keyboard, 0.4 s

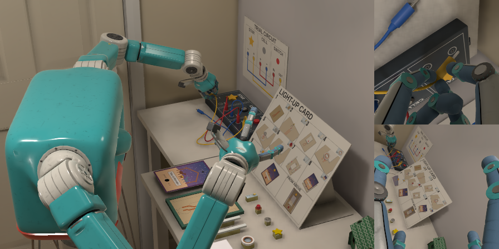R 123 727 1199, 30 11 95, 94 12 -31, 126, tips 0 -73 123, 72 0 123, 0 72 123, -72 0 123. L 81 1081 2131, 38 82 43, -67 -8 74, 0, tips 0 25 123, 10 0 124, 0 17 79, -6 0 124. Base. Camera 1159, -1 50 87, 100 2 0

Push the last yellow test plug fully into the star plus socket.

L> d2 r4 w1 k8 q9 l10
